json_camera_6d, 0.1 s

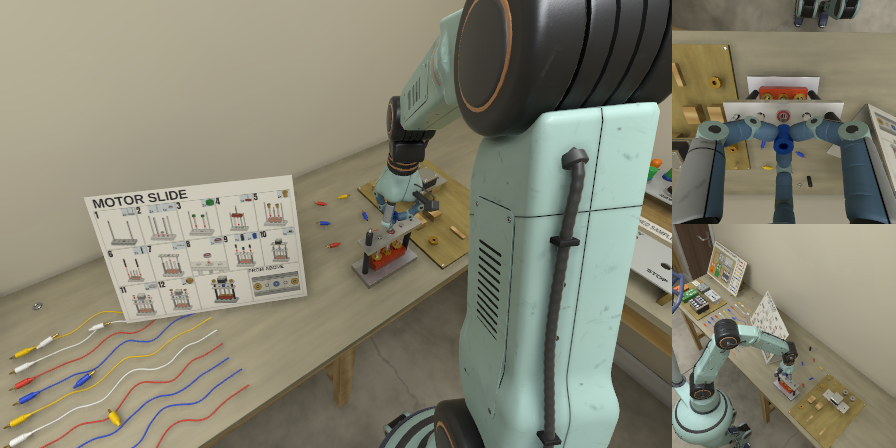R 128 -9 725, 0 68 74, -100 5 -5, 14, tips 0 -16 131, 13 7 131, -13 7 131. Base. Camera 696, 0 -67 -74
{"arm": {"position": [0.128, -0.009, 0.725], "rotation": [0.073, 0.734, -0.676, -0.997, 0.054, -0.049], "gripper": 0.014, "thumb": [0.000, -0.016, 0.131], "index": [0.013, 0.007, 0.131], "middle": [-0.013, 0.007, 0.131]}, "base": [0.000, 0.000, 0.000]}

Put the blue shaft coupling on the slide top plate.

{"arm": {"position": [0.128, -0.009, 0.727], "rotation": [0.073, 0.737, -0.672, -0.997, 0.056, -0.047], "gripper": 0.000, "thumb": [0.000, -0.009, 0.127], "index": [0.004, 0.002, 0.125], "middle": [-0.005, 0.001, 0.125]}, "base": [0.000, 0.000, 0.000]}
